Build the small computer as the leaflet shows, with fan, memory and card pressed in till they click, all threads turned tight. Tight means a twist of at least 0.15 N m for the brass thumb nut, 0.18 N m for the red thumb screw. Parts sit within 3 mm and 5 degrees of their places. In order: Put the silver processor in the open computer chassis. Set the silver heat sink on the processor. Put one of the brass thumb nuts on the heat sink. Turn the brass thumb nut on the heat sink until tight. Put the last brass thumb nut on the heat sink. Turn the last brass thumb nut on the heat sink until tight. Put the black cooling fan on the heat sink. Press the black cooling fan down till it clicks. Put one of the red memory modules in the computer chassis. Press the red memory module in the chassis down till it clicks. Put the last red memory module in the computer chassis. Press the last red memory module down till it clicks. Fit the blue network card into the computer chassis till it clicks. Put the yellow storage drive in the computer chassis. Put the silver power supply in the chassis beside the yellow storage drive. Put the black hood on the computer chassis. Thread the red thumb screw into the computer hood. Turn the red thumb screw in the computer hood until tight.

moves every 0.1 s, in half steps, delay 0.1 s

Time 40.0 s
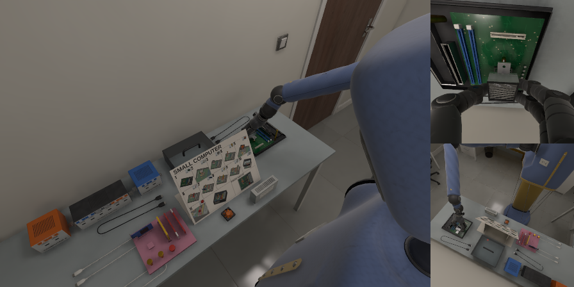C548 R546749499475591534420500441050t500464676i515536678m485536678e652609435

R500504497
R500504497
R500506497
R500506497
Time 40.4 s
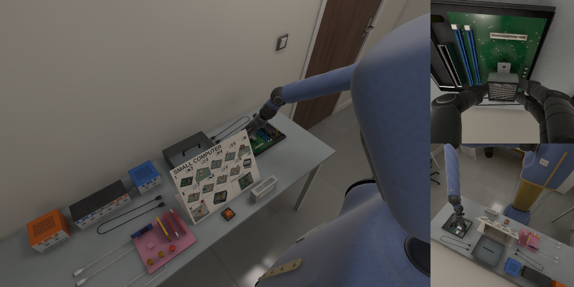C548 R546751499475591534420500441050t500464676i515536678m485536678e652610435

R500506497
R500506497
R500506497
R500504497
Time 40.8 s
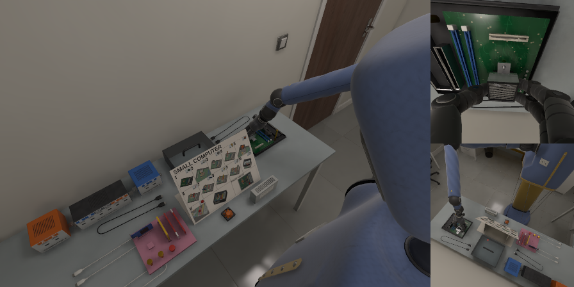C548 R546753499475591534420500441050t500464676i515536678m485536678e651611435

R500500497
R501498496
hold
hold
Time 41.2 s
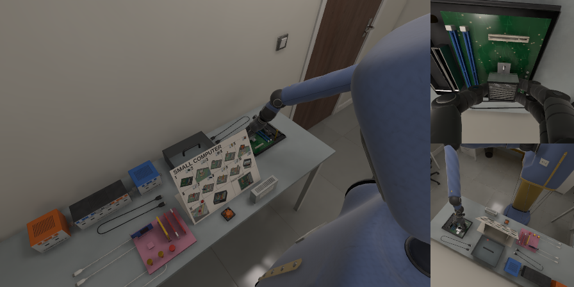C548 R546754499475591534420500441050t500464676i515536678m485536678e651611435

Rt500518495i500485496m500485496
Rt500506499i500495499m500495499
Rt500499500i500501500m500501500
Rt500498500i500502500m500502500
Rt500497500i500503500m500503500
Rt500496500i500504500m500504500
Rt500494500i500505500m500505500
hold
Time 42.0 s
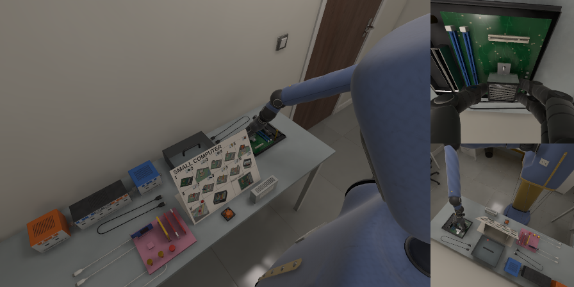C548 R546754499475591534420500441059t500459676i515540678m485540678e650611435

R500496497
hold
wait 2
R500470497t500508500i500492500m500492500
R500442497t500512500i500488500m500488500e514478496
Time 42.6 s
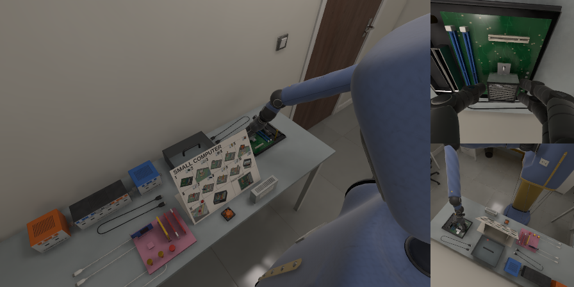C548 R546754499475591534420500441065t500455676i515543678m485543678e650611435

R498414499t500512500i500488500m500488500e522470492
R498396496t500511500i500488500m500488500e524468489
R500388497t500503500i500498500m500498500e529466487
R498384499t500513496i500490497m500490497e526468487
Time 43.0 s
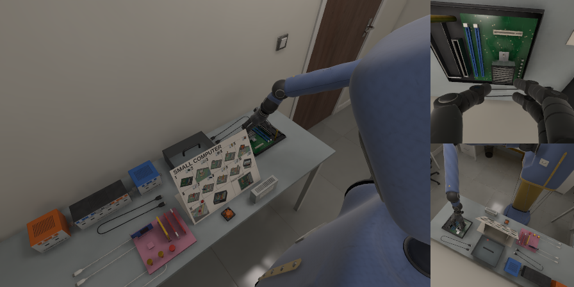C548 R546738499475591534420500440040t500468676i515531678m485530678e656605433

R497386500t500502500i500499500m500499500e520468491
R497386497t500512497i500490498m500491498
R495384496t500498502i500500501m500500501
R493388489t500506499i500495499m500495499
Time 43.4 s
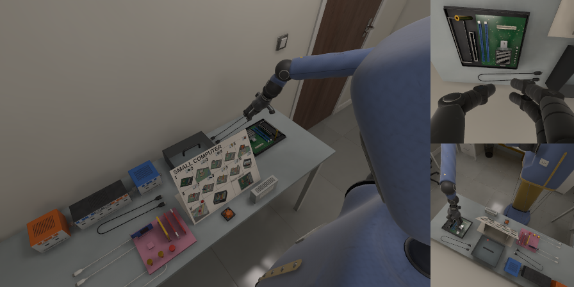C548 R546716499474590534420500440028t500475675i515525677m485525677e663598430

R480396471t500514495i500488497m500488497
R465410448500496500500t500497501i500502501m500502501
R450430428500494500500t500492503m500505502e487478507
R442448416500494500500e481480510
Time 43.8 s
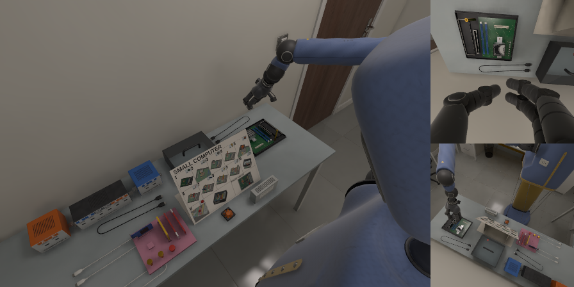C548 R543693495474590534420500440009t500485672i515517675m485517675e665593428

R435462409502494501500e477482512
R436472407502494501500
R436478404502494501500
R436486404502494501500
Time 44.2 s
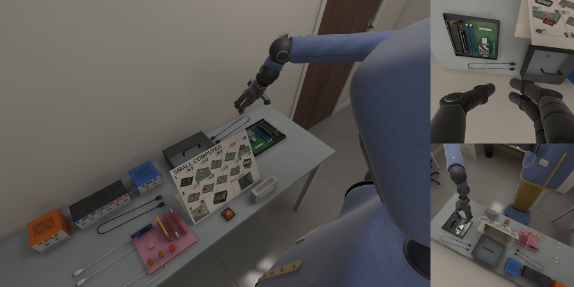C548 R529683475472589534423500436027t500474677i515524678m485524678e660589431

R436490404500492500500
R436492404500492500500e443484526
R436494404500492500500e435480527
R436494404501490498500e429484527
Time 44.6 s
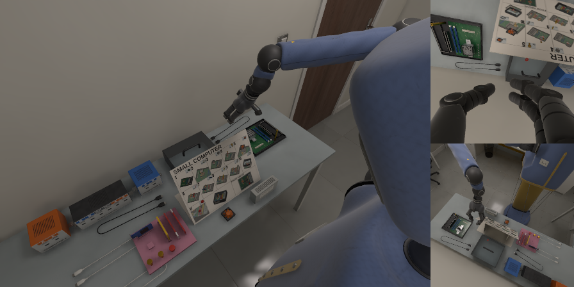C548 R518681457470589534426501433027t500474677i515524678m485524678e647586437

R439496404500490497500e422486527
R438496406500492497500e412482526
R436496404500492497500e403480524
R436494404498490496500e394480520
